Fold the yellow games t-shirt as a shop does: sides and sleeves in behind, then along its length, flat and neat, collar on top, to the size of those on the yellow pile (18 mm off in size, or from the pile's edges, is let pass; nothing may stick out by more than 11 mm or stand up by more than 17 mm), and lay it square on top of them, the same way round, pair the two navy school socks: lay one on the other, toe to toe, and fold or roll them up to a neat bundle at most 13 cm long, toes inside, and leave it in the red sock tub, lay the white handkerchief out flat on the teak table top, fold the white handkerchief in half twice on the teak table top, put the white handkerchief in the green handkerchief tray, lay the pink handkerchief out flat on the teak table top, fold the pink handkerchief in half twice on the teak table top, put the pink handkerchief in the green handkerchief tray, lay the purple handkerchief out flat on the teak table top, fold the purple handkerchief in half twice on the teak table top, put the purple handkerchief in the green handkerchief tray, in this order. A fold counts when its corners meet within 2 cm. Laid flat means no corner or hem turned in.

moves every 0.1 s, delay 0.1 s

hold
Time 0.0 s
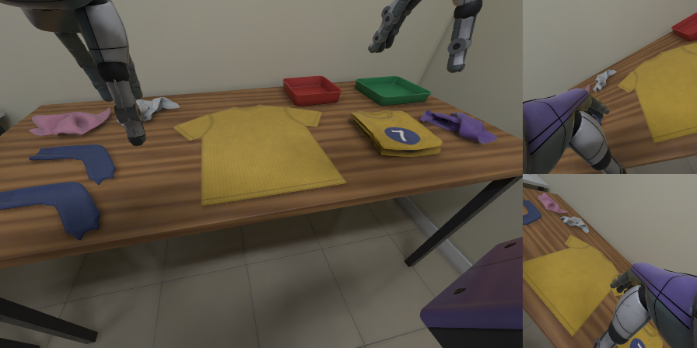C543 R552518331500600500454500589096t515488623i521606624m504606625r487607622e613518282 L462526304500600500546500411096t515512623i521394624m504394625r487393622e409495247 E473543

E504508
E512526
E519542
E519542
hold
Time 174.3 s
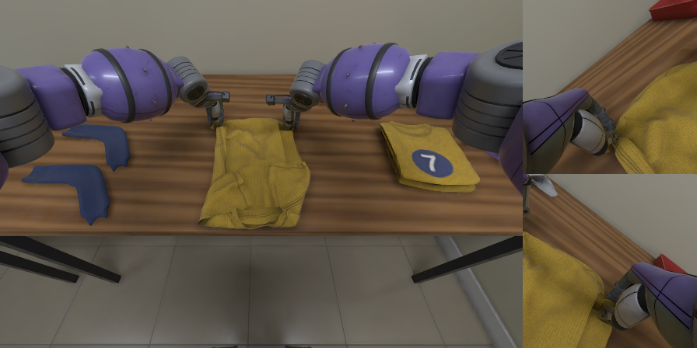C552 R520602377500600500498500600000t518545622i521560626m504553624r487551622e568529299 L464602381500600500492500400000t519451620i521439627m504447624r487449622e422533296 E500552

R509471497499498500500i498469485r500499500 L496471490499501500500i498531485
R509469495499498500500 L496470489t502469480i498532485m501510495
R509467494499498500500e513479494 L495468488r500501500e486481493
R509467493500497500500 L495467487e486480492
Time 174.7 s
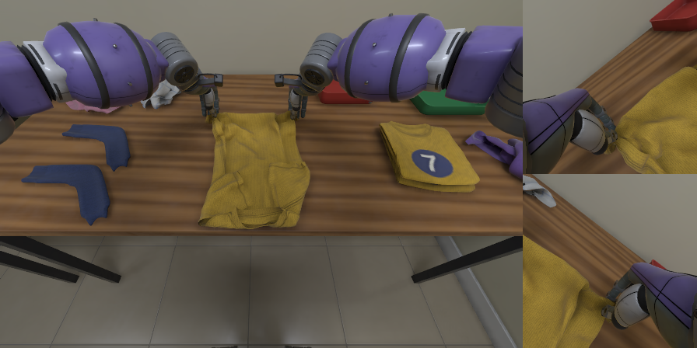C552 R524590376500600500495500600000t519546622i521560627m504549623r487550622e574523297 L463590377500600500492500400000t519451620i521438627m503448624r487450622e416527293 E500552

R509467491501497500500 L495467486500501500500m502510495e485481490
R509468489501497500500 L495468486501502500500i498533484r500501500e485483490
R508469488501497500500 L495469487
R508473487501498500500 L495473488500501500500
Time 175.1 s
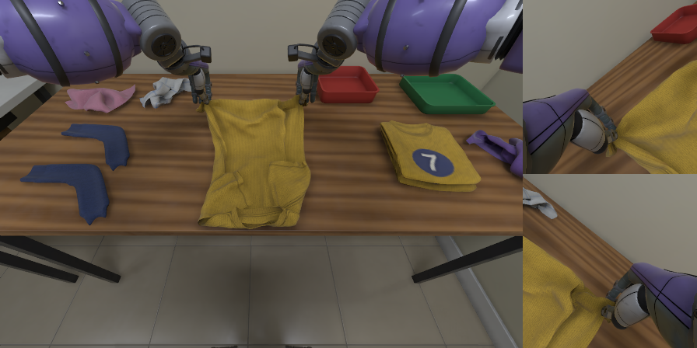C552 R527575372500600501491499600000t519546622i521560627m504549623r487550622e581514293 L461575371500600501490501400000t519450621i521438627m504451623r487451622e409518289 E500552

R507475487501498500500 L496475489501501500500
R507478488500498500500 L496478490501501500500
R505482490500498500500 L497483491
R503489494 L498490495500501500500
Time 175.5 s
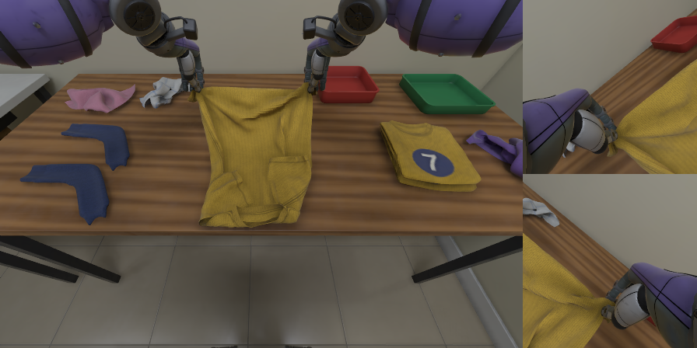C552 R530564367500600503488497599000t519546622i521560627m504549623r487550622e587509288 L459564366500600503489503401000t519450621i521438627m504451623r487451622e405514285 E500552

L500497499
hold
hold
hold
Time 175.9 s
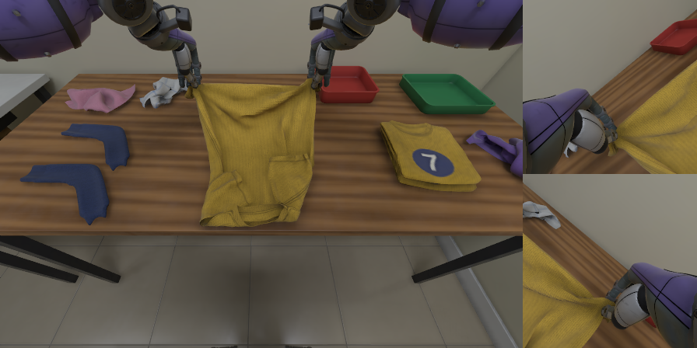C552 R531561365500600503487497599000t519546622i521560627m504549623r487550622e589508287 L459561365500600503488503401000t519450621i521438627m504451623r487451622e404513284 E500552

hold
L500500500
hold
R501496498e501495498 L500495497
R501487493501500500500e505491494 L500487493501500500500
R501478489502499500500e508489491 L500478489502501499500
R501475486503499500500e509488489 L500474487502501499500
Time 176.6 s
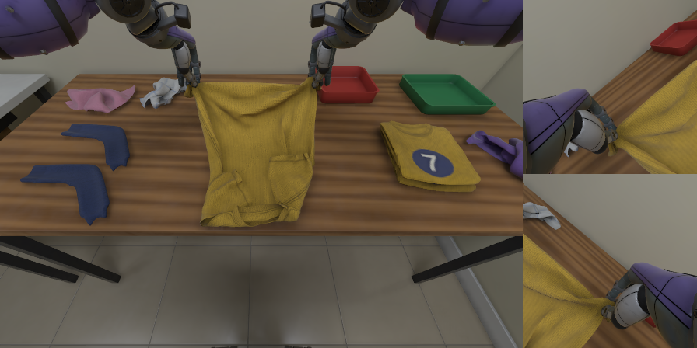C552 R531559364500600503487497599000t519546622i521560627m504549623r487550622e589507286 L459559364500600503488503401000t519450621i521438627m504451623r487451622e403512283 E500552

R501471486503499501500 L500471486503501500500
R502469485503499501500 L500468484503501500500
R502466483503499501500 L501466483503501499500e493485488
R502465482503499500500 L500465483503501499500
